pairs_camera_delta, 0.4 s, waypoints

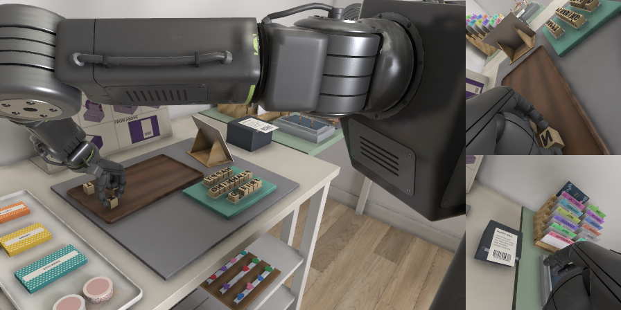R 231 -197 975, -9 90 43, -37 -43 82, 81, tips 13 -10 103, 18 89 104, 3 90 105, -11 90 102, -24 88 86. L -268 96 765, -9 90 43, -49 34 -80, 14, tips 13 -21 105, 13 -58 106, 5 -36 62, -8 -34 55, -18 -33 50. Base. Camera 1275, 9 -90 -43

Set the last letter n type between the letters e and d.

R: position x=+0 y=+0 z=+0 rotation rx=+0.0 ry=+0.0 rz=+0.1 | L: position x=+0 y=-1 z=+0 grip=-9 thumb thumb_x=-1 thumb_y=-5 thumb_z=+0 index index_x=+0 index_y=+7 index_z=+0 middle middle_x=+0 middle_y=+0 middle_z=+0 ring ring_x=+0 ring_y=+0 ring_z=-1 little little_x=+0 little_y=+0 little_z=+0 | base forward=+0 left=+0 turn_left=+0.0
